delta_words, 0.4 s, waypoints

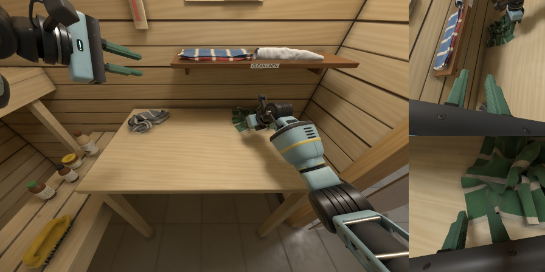R 209 413 545, -25 75 62, 93 1 37, 30. L -169 93 366, 63 41 66, 0 85 -53, 27. Base. Head 0 42. Camera 1262, 0 67 74, 100 0 0

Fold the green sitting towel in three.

R left 10 down 33 away 17 ccw 1 L right 0 E499500
